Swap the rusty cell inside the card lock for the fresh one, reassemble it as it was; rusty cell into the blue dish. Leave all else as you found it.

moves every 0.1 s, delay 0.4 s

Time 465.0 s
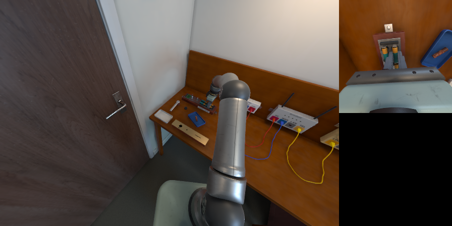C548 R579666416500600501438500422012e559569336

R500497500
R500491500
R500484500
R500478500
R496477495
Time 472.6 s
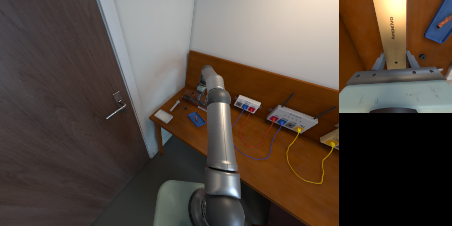C548 R563658433500600499438499421056e551584345

R500507501
R500509501
R500509500
R500509499
R500509500
R500509500
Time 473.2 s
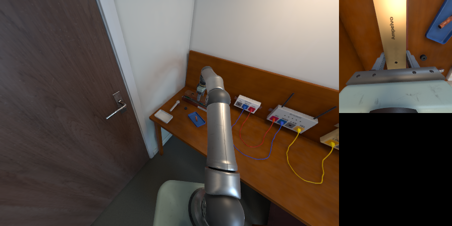C548 R563660433500600500438500421056e552585345

R500507500
R500503500
hold
hold
R500503500500500500516
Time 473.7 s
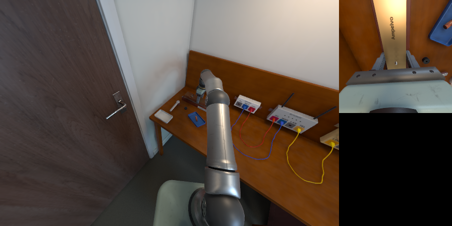C548 R563665433500600500438500421056e552587346

hold
hold
hold
R500496500
R500490500
R499482500
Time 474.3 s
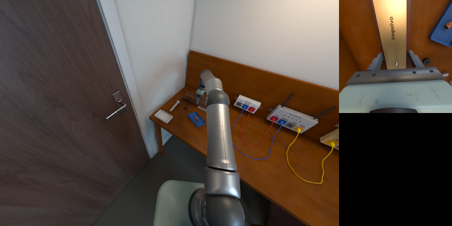C548 R563666433500600499438499421072e552587346

R499474500
R495475497500495500500
R487482494500487500500
R478490490500478500472
R471494486500469500500
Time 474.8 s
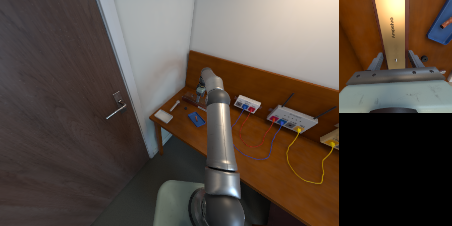C548 R563660433500600500438500421072e552586345

R466497484500464500500
R463500483500461500500
R464505484500461500500
R467510485500462500500
R475517488500469500500
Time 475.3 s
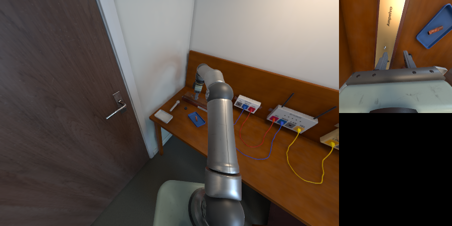C548 R552652428500600500473500404044e548574341

R485524493500481500500
R493525497500491500500e496507504
R498520499500496500500e497507504
R499512499e499505503
R500505500e500502501
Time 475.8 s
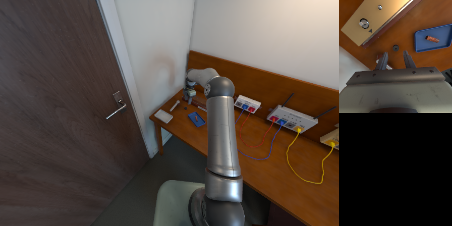C548 R535658420500600500538500408044e545566337

R500501500
hold
hold
hold
R500506500
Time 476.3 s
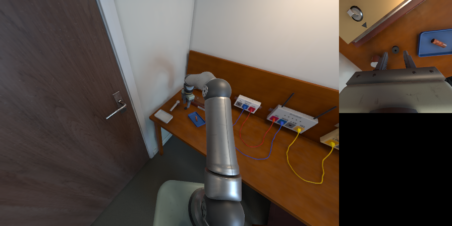C548 R534666420500600500544500410044e544569338

R500512500
R500517500
R500517500
R500513500
R500508500
R501504500
hold
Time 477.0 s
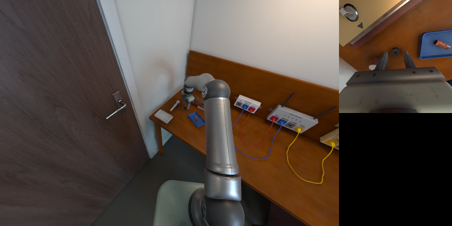C548 R534671420500600500543500410044e544572340

hold
R500499500500500500460
R499499501500500500460
R499500501500500500474
hold
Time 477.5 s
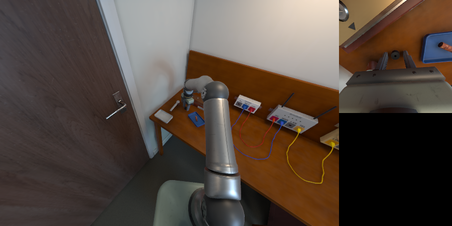C548 R534675420500600500543500410044e544573341

hold
hold
R501495499
R501488499
R500477500
R500469501
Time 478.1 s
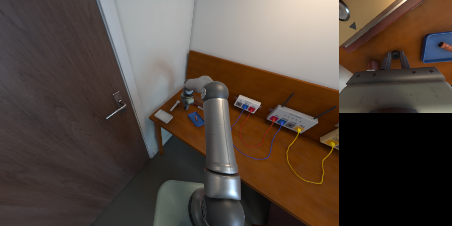C548 R534675420500600500543500410024e544573341

R501466501500498500500
R504468502500495500500
R511474507500486500500
R520481513499477500500
R528488518499470501500
